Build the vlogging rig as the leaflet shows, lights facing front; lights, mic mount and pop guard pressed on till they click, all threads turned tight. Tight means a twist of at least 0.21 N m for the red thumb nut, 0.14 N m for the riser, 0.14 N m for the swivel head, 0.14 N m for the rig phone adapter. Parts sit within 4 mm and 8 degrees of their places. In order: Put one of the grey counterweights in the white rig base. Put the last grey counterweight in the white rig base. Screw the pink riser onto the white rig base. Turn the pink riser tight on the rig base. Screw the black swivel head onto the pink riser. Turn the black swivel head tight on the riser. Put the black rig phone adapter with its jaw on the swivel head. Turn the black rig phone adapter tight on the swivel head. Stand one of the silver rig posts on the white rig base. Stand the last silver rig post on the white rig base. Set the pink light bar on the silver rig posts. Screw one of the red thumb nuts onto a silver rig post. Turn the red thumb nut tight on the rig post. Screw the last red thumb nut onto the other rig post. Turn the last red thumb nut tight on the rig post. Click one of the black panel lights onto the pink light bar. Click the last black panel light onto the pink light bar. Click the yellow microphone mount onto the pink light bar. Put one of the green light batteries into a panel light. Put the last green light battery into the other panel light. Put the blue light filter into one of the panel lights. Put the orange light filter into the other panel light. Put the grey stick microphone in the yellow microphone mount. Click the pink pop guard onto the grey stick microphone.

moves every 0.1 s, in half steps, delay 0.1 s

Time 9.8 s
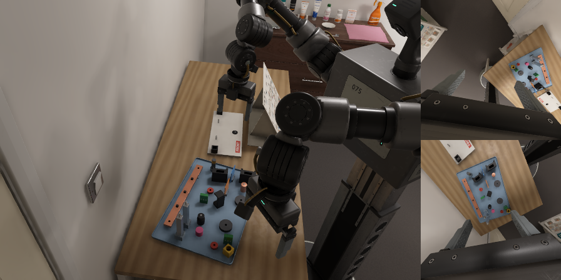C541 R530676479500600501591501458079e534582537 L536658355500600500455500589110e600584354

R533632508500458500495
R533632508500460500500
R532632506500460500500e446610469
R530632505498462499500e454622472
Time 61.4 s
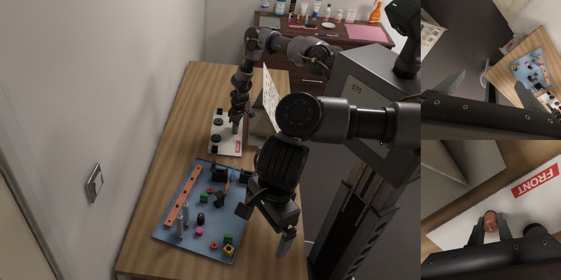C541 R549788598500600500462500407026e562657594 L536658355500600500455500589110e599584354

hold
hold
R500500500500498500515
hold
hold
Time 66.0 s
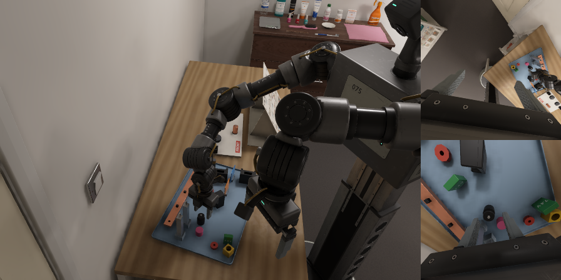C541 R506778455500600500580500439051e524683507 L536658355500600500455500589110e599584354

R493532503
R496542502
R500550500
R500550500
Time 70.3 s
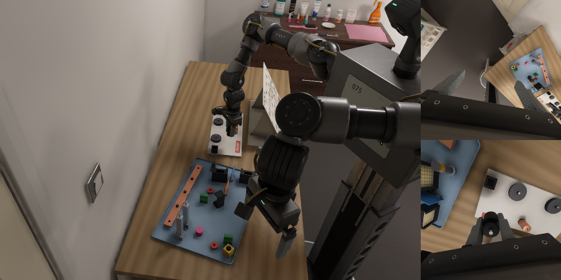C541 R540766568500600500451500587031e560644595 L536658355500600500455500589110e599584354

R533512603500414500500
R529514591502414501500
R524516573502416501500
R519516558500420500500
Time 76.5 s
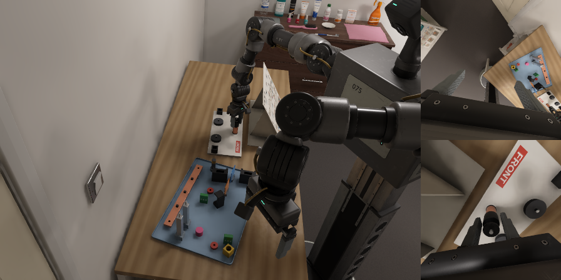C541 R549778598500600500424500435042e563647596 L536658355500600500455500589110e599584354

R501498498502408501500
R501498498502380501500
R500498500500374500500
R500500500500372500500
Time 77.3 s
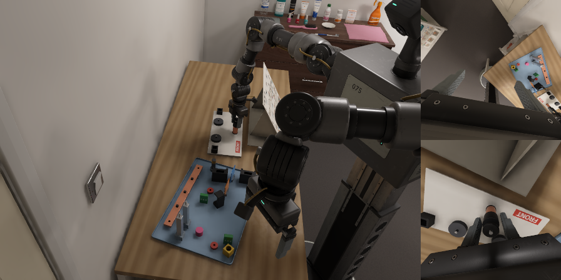C541 R549778598500600500558500419042e563647596 L536658355500600500455500589110e599584354

R501500498500372500500
R502498501500374500500
R502498501500374500500
R500500500500372500500
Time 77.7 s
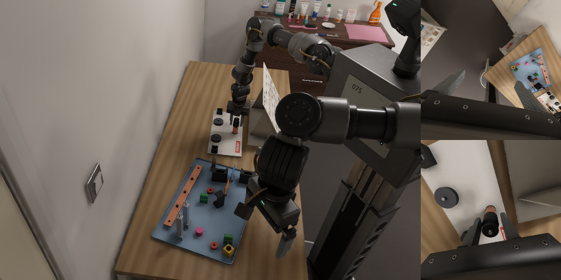C541 R550778598500600500600500491042e563647596 L536658355500600500455500589110e599584354

R500500500500372500500
R500500500500372500500
R500500500500372500500
R501500498500372500500
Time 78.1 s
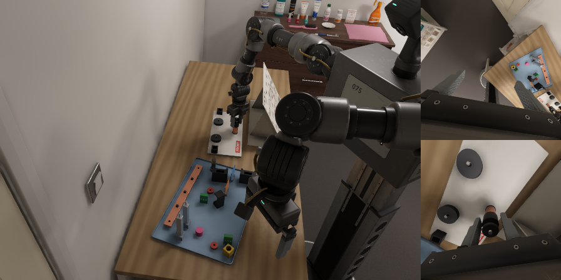C541 R549778598500600500572500570042e563647596 L536658355500600500455500589110e599584354

R501500498500372500500
R500498500500372500500
R500498500500372500500
R500500500500374500500
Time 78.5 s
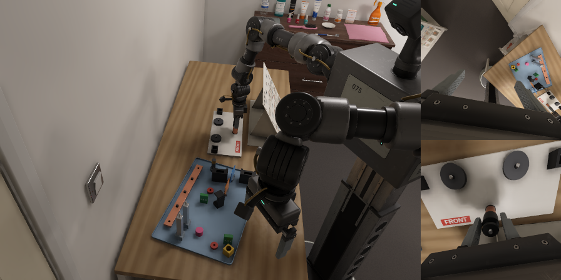C541 R549778598500600500493500600042e563647596 L536658355500600500455500589110e599584354

R500500500500372500500
R500500500500372500500
R500498500500372500500
R501500498500374500500
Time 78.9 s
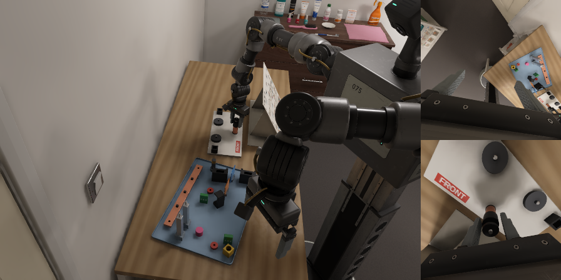C541 R549778598500600500419500559042e563647596 L536658355500600500455500589110e599584354

R500500500500382500478
R500500500500420500500
hold
hold
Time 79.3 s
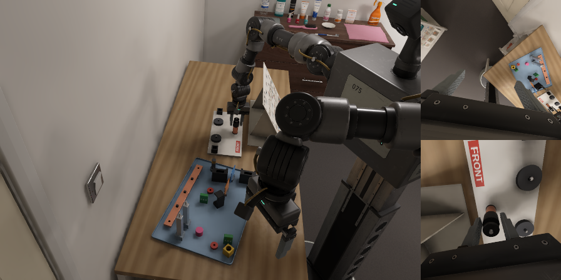C541 R549778598500600500400500497033e563647596 L536658355500600500455500589110e599584354

R501500498500500500500
hold
R501500498500508500500
R501500498500548500500
R501500498500592500500
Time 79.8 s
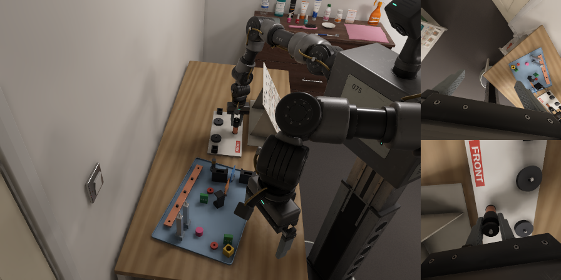C541 R549778598500600500400500500031e563647596 L536658355500600500455500589110e599584354

R501500498500620500500
R501500498500626500500
R500500500500628500500
R500500500499628502500
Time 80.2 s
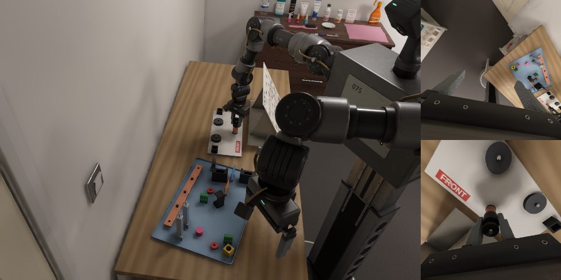C541 R549778598500600500430500571031e563647596 L536658355500600500455500589110e599584354

R500500500499628502500
R500500500500628500500
R500500500500628500500
R500500500502628501500
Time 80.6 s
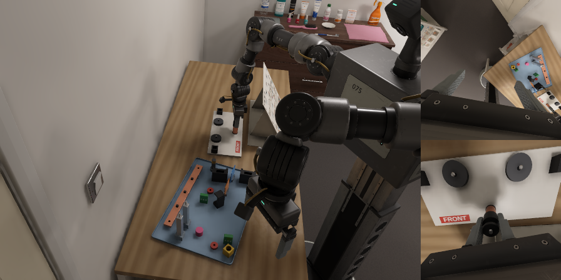C541 R550778598500600500508500600031e563647596 L536658355500600500455500589110e599584354

R500500500502630501500
R499500502500628500500
R499500502500628500500
R501500503502628501500
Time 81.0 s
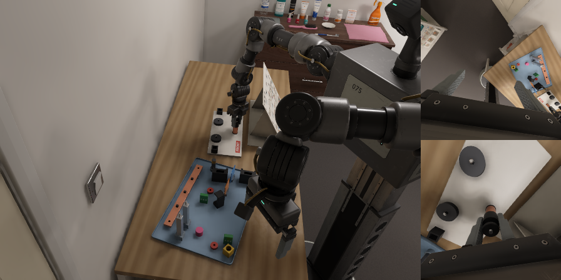C541 R549778597500600500581500558031e563647596 L536658355500600500455500589110e599584354

R501500503502628501500
R501500503502628501500
R501500503502628501500
R501500503500628500500
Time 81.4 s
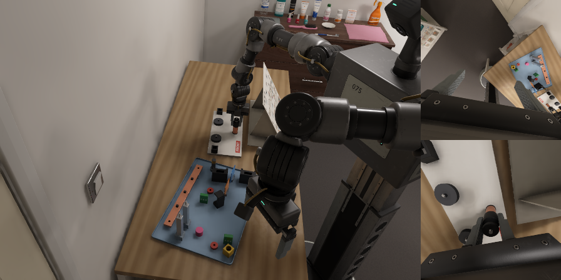C541 R549778597500600500597500475031e563647596 L536658354500600500455500589110e599584354

R502500501500628500500
R502500501502628501500
R502500501502628501500
R502500501500626500500
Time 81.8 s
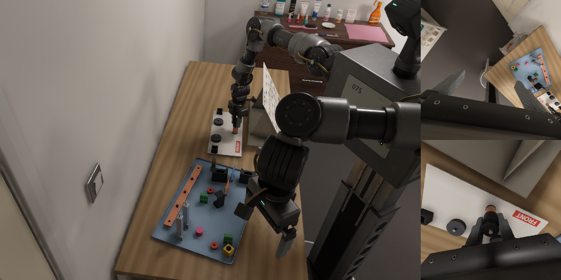C541 R549778598500600500544500410031e563647596 L536658355500600500455500589110e599584354

R502500501500626500500
R502500501500628500500
R502500501500630500500
R503500499500620500500
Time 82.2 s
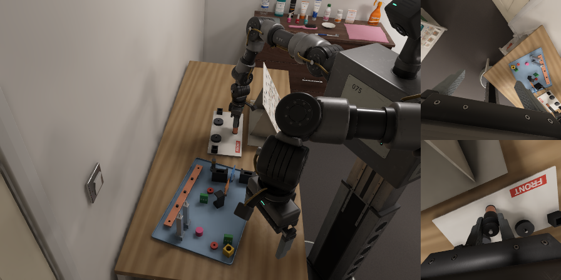C541 R549778598500600500461500408031e563647596 L536658354500600500455500589110e599584354

R503500499500580500500
R503500499500536500500
hold
hold
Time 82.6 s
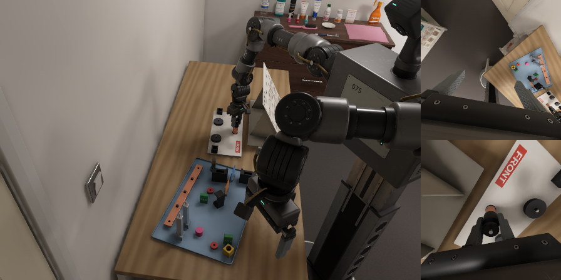C541 R549779598500600500423500436031e563647596 L536658355500600500455500589110e599584354

hold
R503500499500498500512
hold
hold
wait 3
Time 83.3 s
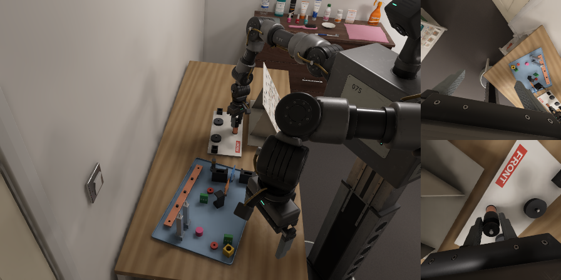C541 R550779598500600500423500436042e563647596 L536658355500600500455500589110e599584354

hold
hold
R498500499500474500500
R498498499500428500500
R500498500501390498500
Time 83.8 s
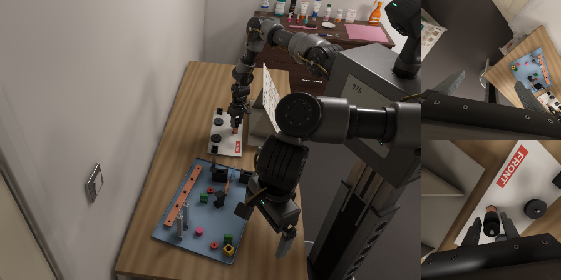C541 R550779598500600500427500432043e563647596 L536658355500600500455500589110e599584354

R502498501501374498500
R500500500500372500500
R500500500500372500500
R500500500500372500500
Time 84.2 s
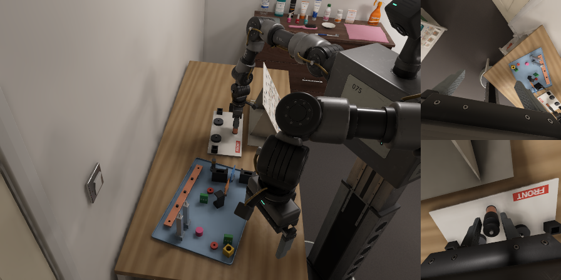C541 R549778598500600500496500400043e563647596 L536658355500600500455500589110e599584354

R501500498500372500500
R500500500500372500500
R500500500500372500500
R500500500500372500500
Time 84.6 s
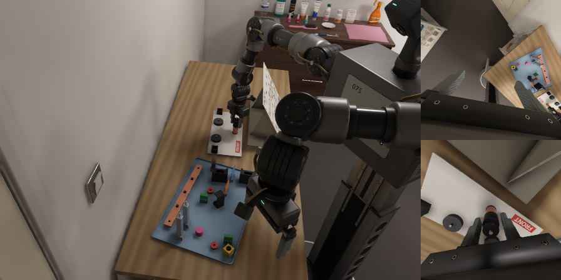C541 R549779598500600500574500433043e563647596 L536658355500600500455500589110e599584354

R501500498500372500500
R500500500502372501500
R500500500502372501500
R500498500500372500500
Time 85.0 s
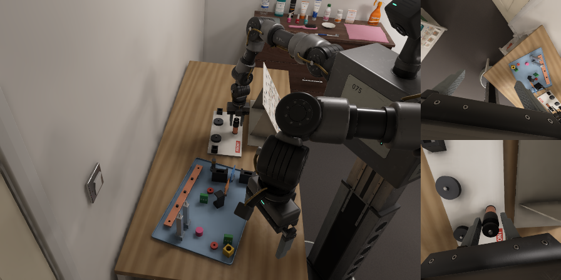C541 R549779598500600500599500512043e563647596 L536658355500600500455500589110e599584354

R501498498501372498500
R500498500500372500500
R500500500500370500500
R502500501500372500500
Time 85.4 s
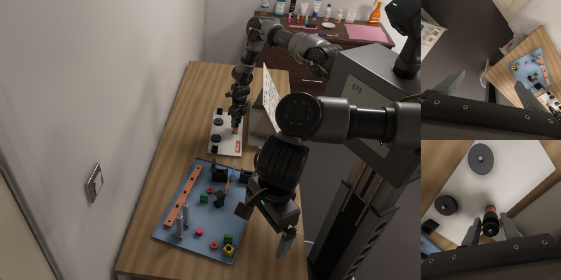C541 R549778598500600500555500584043e563647596 L536658355500600500455500589110e599584354

R500500500500372500500
R500500500500372500500
R500500500500372500500
R501500498500372500500
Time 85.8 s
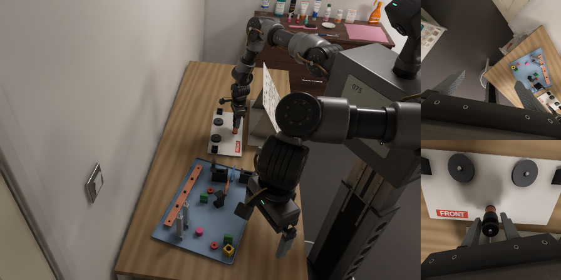C541 R549778598500600500471500596043e563647596 L536658355500600500455500589110e599584354

R501500498500372500500
R500500500500372500500
R500500500500372500500
R500498500500396500478
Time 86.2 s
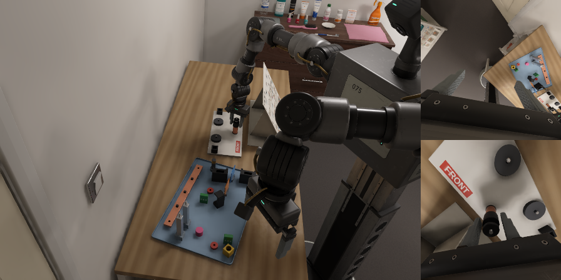C541 R549779598500600500409500541043e563647596 L536658355500600500455500589110e599584354

R501498498500444500500
hold
R500500500
R502500501
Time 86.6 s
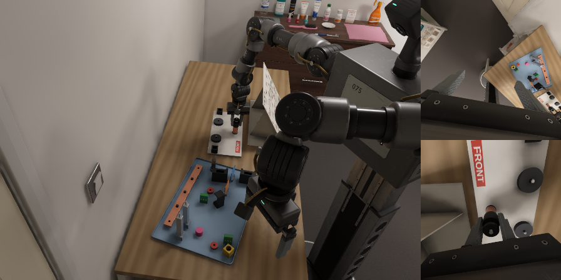C541 R549778598500600500400500495031e563647596 L536658355500600500455500589110e599584354

hold
R502500501500526500500
R502500501500572500500
R502500501500610500500
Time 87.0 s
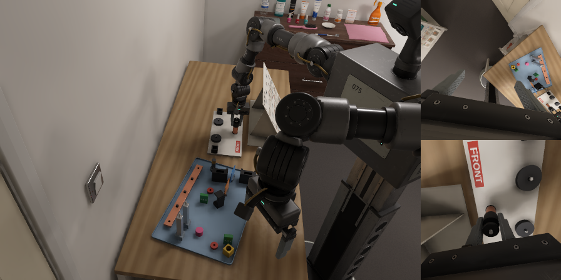C541 R549778598500600500400500506031e563647596 L536658354500600500455500589110e599584354

R502500501500624500500
R502500501500628500500
R502500501500628500500
R502500501500628500500
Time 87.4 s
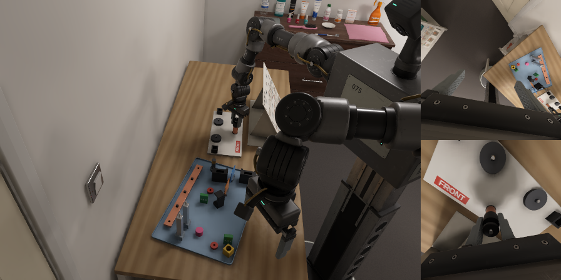C541 R549778598500600500437500578031e563647596 L536658354500600500455500589110e599584354

R502500501500628500500
R502500501500628500500
R502500501500628500500
R502500501500628500500
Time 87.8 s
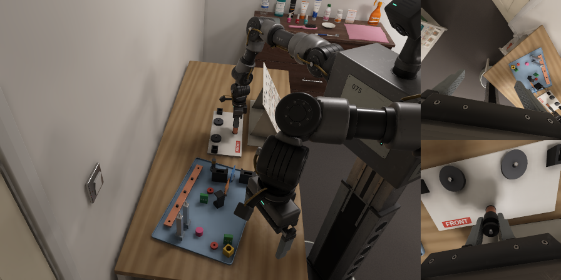C541 R549778598500600500519500598031e563647596 L536658354500600500455500589110e599584354

R502500501500628500500
R502500501500630500500
R502500501500628500500
R502500501500628500500
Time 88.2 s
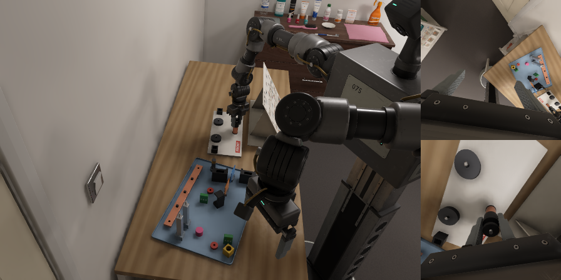C541 R549779598500600500587500549031e564647596 L536658354500600500455500589110e599584354

R502500501500626500500
R502500501500628500500
R502500501500628500500
R502500501500630500500
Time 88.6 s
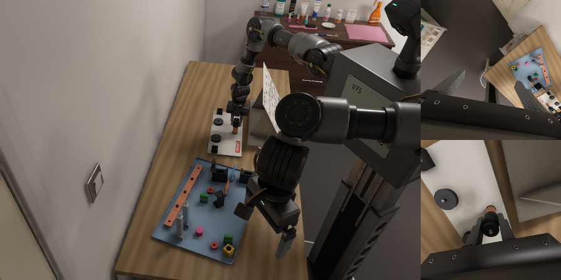C541 R549779598500600500594500466031e564647596 L536658354500600500455500589110e599584354

R502500501500628500500
R502500501500628500500
R502500501500628500500
R502500501500628500500
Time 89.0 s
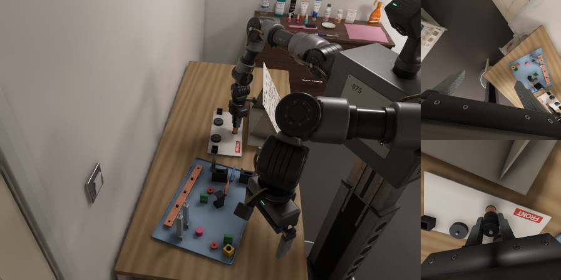C541 R549779598500600500535500406031e564647596 L536658354500600500455500589110e599584354

R502500501500628500500
R502500501500628500500
R502500501500628500500
R502500501500602500500
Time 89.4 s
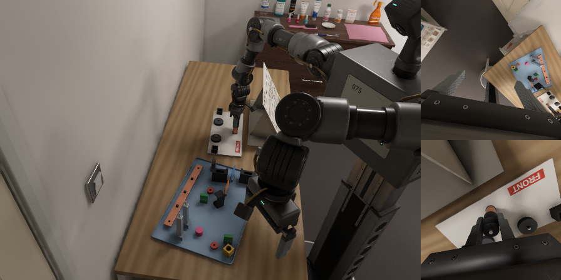C541 R549779598500600500451500413031e564647596 L536658354500600500455500589110e599584354

R502500501501556498500
hold
hold
hold
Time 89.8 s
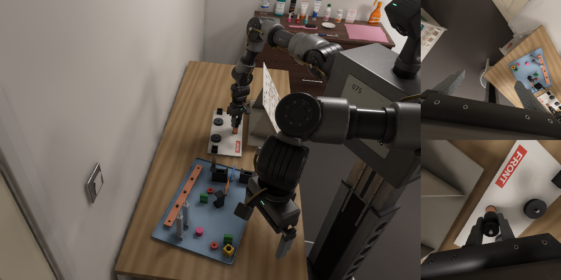C541 R549779598500600500423500436031e564648596 L536658354500600500455500589110e599584354

R502500501500500500511
hold
hold
hold
R498500499500474500500
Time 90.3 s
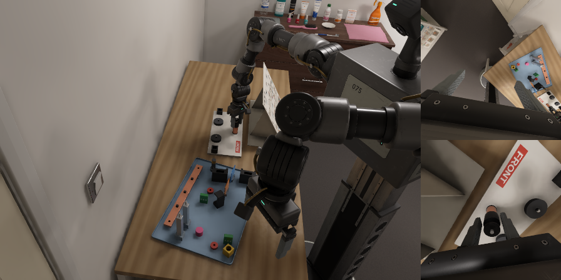C541 R550779598500600500423500436042e564647596 L536658355500600500455500589110e599584354

R498500499500426500500
R498500499500388500500
R501500498500372500500
R501500498502372501500
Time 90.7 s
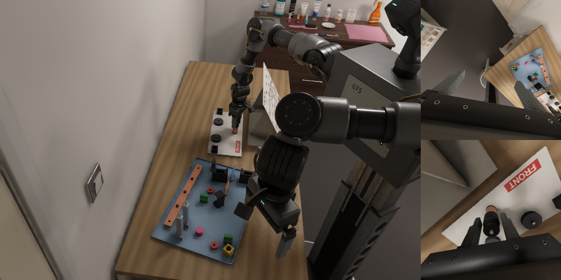C541 R549779598500600500455500410042e564648596 L536658355500600500455500589110e599584354

R500500500502372501500
R500498500500372500500
R500498500501372498500
R500500500501372498500
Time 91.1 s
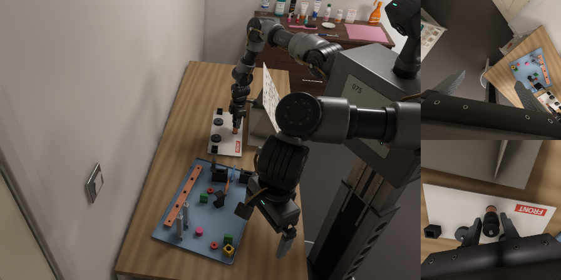C541 R549779598500600500539500408042e564648596 L536658355500600500455500589110e599584354

R500500500500370500500
R500500500500370500500
R502500501500370500500
R503500499500372500500
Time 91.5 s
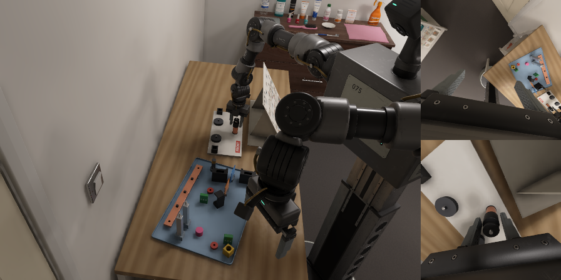C541 R549779598500600500596500471042e564648596 L536658355500600500455500589110e599584354

R501500498500372500500
R501498498500372500500
R500498500500372500500
R500500500500370500500
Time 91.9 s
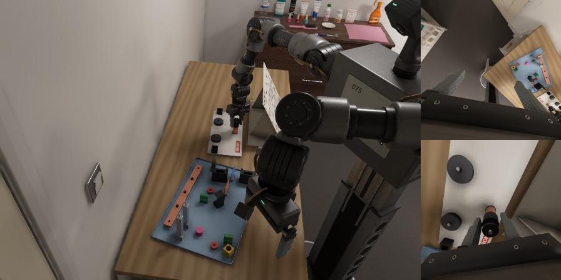C541 R549779598500600500584500554042e564648596 L536658355500600500455500589110e599584354

R500500500500370500500
R500500500500370500500
R500500500500372500500
R500500500500372500500
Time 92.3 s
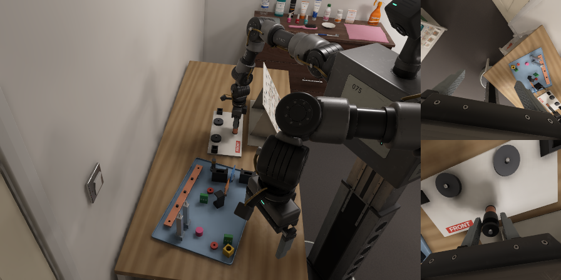C541 R549779598500600500512500599042e564648596 L536658355500600500455500589110e599584354

R500500500500372500500
R500498500500370500500
R500498500500372500500
R501500498500372500500
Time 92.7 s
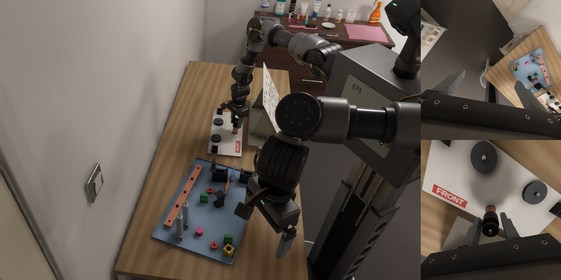C541 R549779598500600500432500573042e564648596 L536658355500600500455500589110e599584354

R501500498500372500500
R501500498500398500478
R500500500500444500500
R500500500500482500500
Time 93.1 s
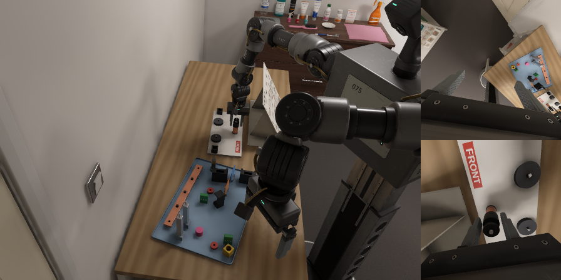C541 R549779598500600500400500500042e564648596 L536658355500600500455500589110e599584354

hold
hold
hold
R502500501500526500500
R502500501500572500500
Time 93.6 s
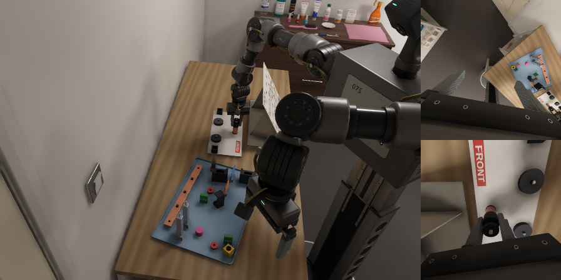C541 R549779598500600500400500492031e564648596 L536658355500600500455500589110e599584354

R502500501500610500500
R502500501500624500500
R502500501500628500500
R502500501500628500500
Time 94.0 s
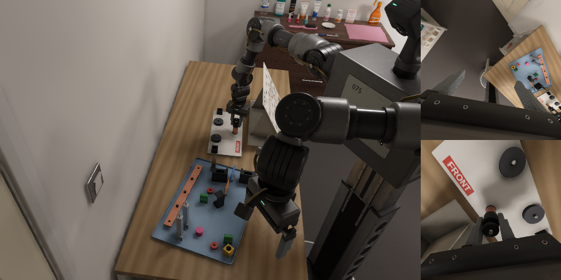C541 R549779598500600500414500551031e564648596 L536658354500600500455500589110e599584354

R500500500500628500500
R500500500500628500500
R500500500500628500500
R502500501502628501500
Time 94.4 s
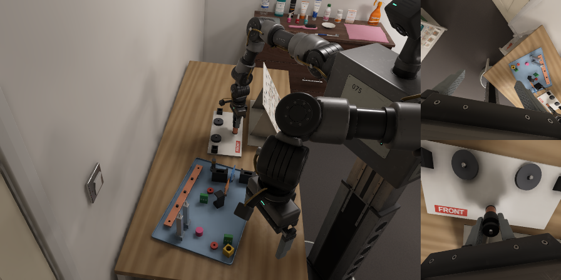C541 R549779598500600500483500599031e564648596 L536658354500600500455500589110e599584354

R502500501502628501500
R502500501500626500500
R502500501500628500500
R502500501500628500500
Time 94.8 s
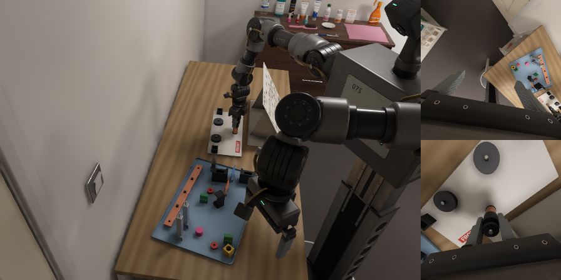C541 R549779598500600500564500577031e564648596 L536658354500600500455500589110e599584354

R502500501500628500500
R502500501500628500500
R502500501500628500500
R502500501500628500500
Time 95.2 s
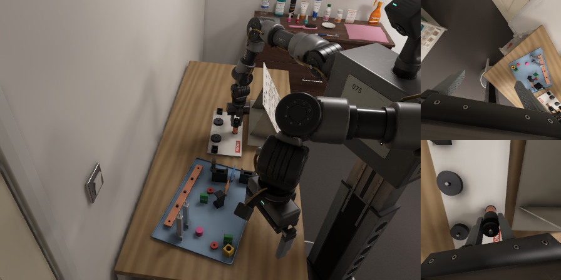C541 R549779598500600500600500501031e564648596 L536658354500600500455500589110e599584354

R502500501500628500500
R502500501500628500500
R502500501500616500500
R502500501500594500500
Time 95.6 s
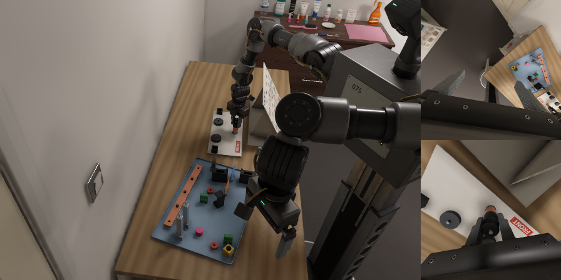C541 R549779598500600500566500425031e564648596 L536658355500600500455500589110e599584354

R502500501500576500500
R502500501500568500500
R502500501500566500500
R502500501500566500500
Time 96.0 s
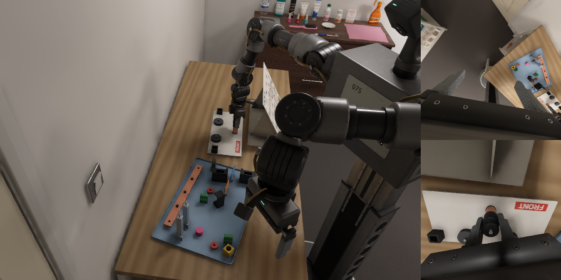C541 R549779598500600500514500401031e564648596 L536658354500600500455500589110e599584354

R502500501500566500500
R502500501500566500500
R502500501500558500500
R500500500500482500500
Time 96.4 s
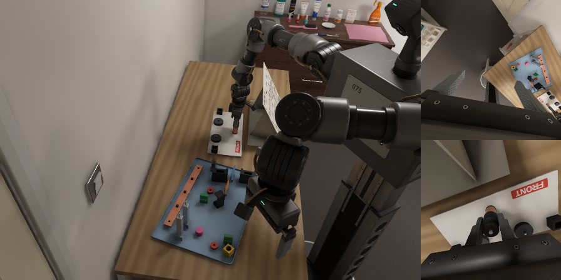C541 R549779598500600500471500404031e564648596 L536658354500600500455500589110e599584354

hold
hold
hold
hold
